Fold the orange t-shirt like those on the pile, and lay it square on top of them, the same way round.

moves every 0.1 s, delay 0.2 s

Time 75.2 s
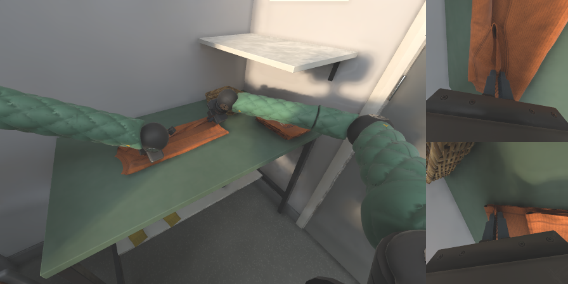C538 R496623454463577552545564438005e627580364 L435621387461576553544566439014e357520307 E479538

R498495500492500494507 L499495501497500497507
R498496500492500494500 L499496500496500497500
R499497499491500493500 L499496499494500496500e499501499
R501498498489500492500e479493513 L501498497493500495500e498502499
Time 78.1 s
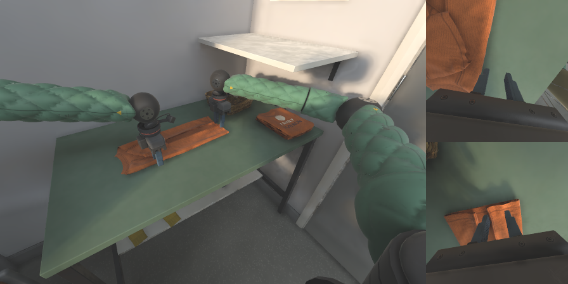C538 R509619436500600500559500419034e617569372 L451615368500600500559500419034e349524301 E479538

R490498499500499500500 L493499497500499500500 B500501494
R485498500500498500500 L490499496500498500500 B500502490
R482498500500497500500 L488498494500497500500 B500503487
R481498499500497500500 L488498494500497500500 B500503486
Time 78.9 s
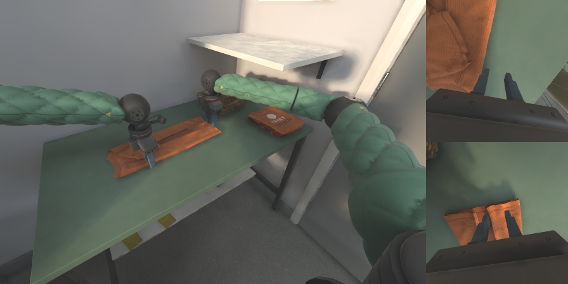C538 R498619437500600499563499422034e609569376 L444615365500600500563500422034e344525296 E479538

L498498498
R499498499
R498498499 B500500499
R497498499 L498499498 B500500498
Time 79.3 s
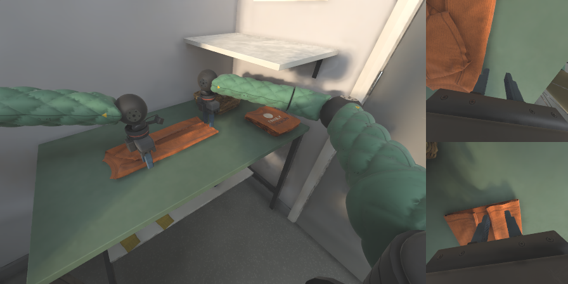C538 R496619437500600499564499423034e607569376 L442615364500600500564500423034e343525295 E479538

R497499499 L497499498 B500500497
R496498498501499500500 L497499498500499500500 B500501497
R495498498 L497499497 B500501497
R493498499500499500500 L496499497 B500501496
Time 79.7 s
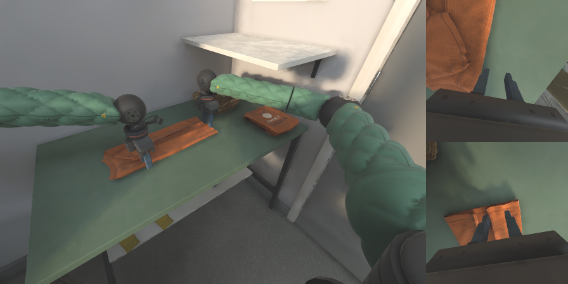C538 R495619437500600500564499423034e606570377 L442615364500600499564500423034e342525294 E479538

R493498499e489500504 L496498497501499500500 B500501495
R493498499500499500500 L496498497 B500501495
R492498498 L495499497500499500500 B500501495
R491499498500499500500 L494499497500499500500 B500501494
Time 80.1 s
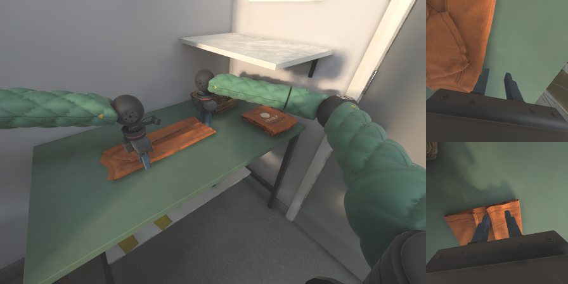C538 R492619437500600500565500424034e604569378 L440615363500600500566500424034e341525292 E479538

R491499499500498500500 L494499496500498500500 B500501493
R491498499 L494498496 B500501493
R490498498500499500500 L494498496500499500500 B500502493
R489498498500499500500 L493499496500499500500 B500502493
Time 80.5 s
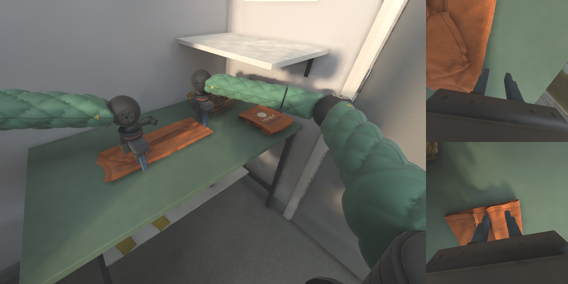C538 R489619437500600500567500426034e601569379 L438615362500600500567500426034e340525290 E479538

R489498498500498500500 L493499495500498500500e498501498 B500501492
R489498498501498500500 L493499495500498500500 B500501492
R489499498501498500500 L494498496500498500500 B500502492
R488499498 L493499495 B500502492
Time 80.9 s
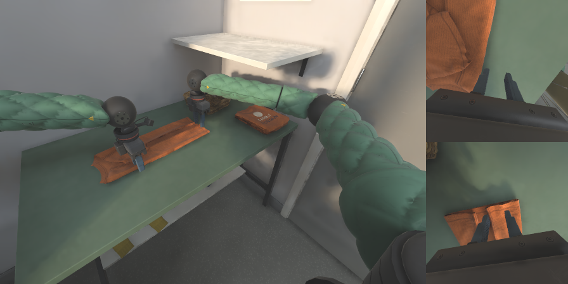C538 R484619436500600500569499427034e597569380 L435615361500600500569500427034e338525288 E479538

R487498498500498500500 L492499495500498500500 B500502491
R488498498 L492499495 B500502491
R488498498500498500500 L493498495500498500500 B500502491
R501498499500500500500 L501499499500500500500 B500500501
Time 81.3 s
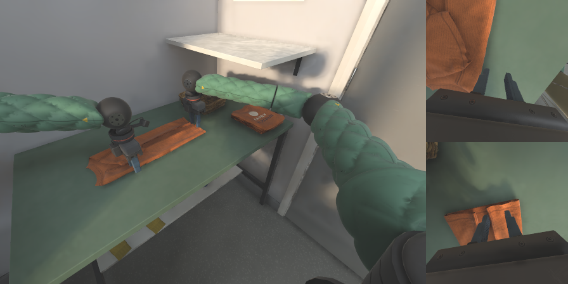C538 R479619436500600500571500429034e593569382 L432615359500600500571500429034e336525285 E479538

hold
L502499500
hold
hold
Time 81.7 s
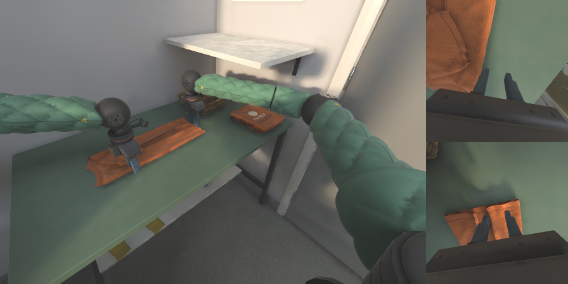C538 R479619436500600500571500429034e593569381 L432615359500600499571500429034e336525285 E479538

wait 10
E501500
E514500
E542500
E572500
E591500
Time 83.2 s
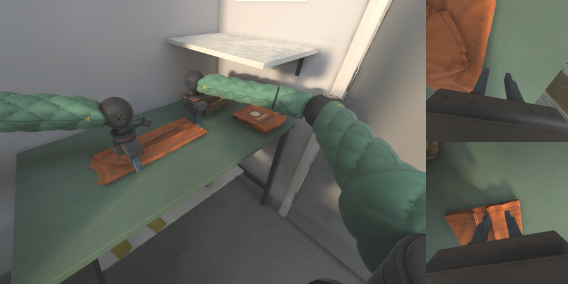C538 R485619437500600500568500427034e597569378 L436615361500600499569500427034e337525290 E481538

E589500
E566500
hold
hold
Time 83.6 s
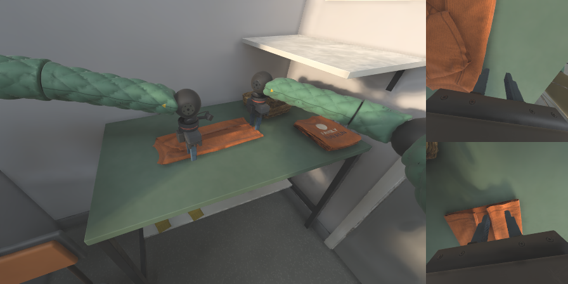C538 R560619429500600500538500408034e644569335 L487615376500600499538500408034e370525344 E502538

hold
hold
hold
hold
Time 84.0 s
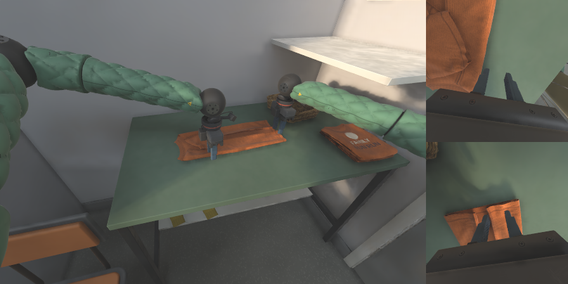C538 R577619423500600500530500405034e653569322 L500615376500600499530500405034e380525355 E507538

hold
E510506
E534522
E568543
E599562
E619575
E621576
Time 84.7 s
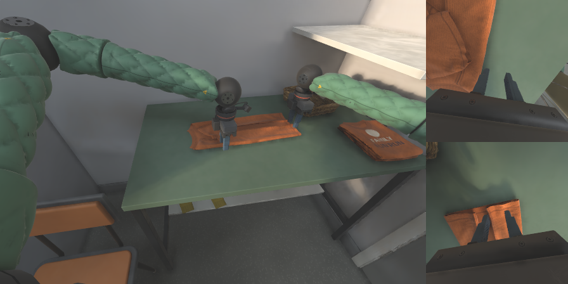C543 R600617413500600500518500402034e663568303 L518614376500600500518500402034e397524370 E514542

E607567
E577548
hold
hold
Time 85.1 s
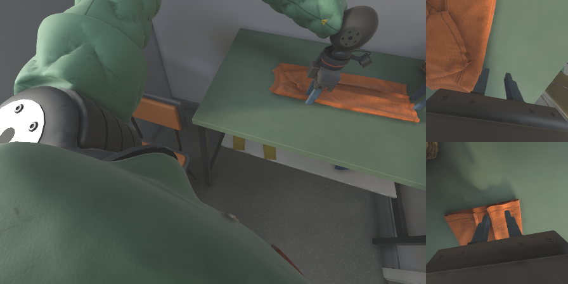C561 R677611346500600500468500405034e679562219 L588608354499600500468500405034e479518408 E543560

hold
hold
hold
hold
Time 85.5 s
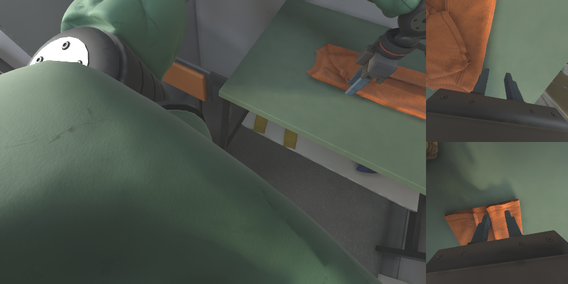C566 R692610320500600500454500411034e674561195 L604606342499600500454500411034e504517411 E551566

hold
E494497
E473485
E440467
E407449
E383436
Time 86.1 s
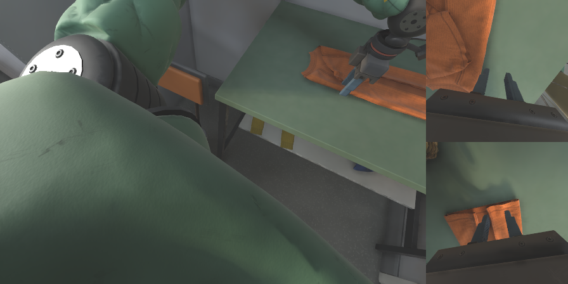C564 R687611331500600500459500409034e677561205 L598607347499600500460500409034e494517410 E548564

E373430
E378433
E400445
E433463
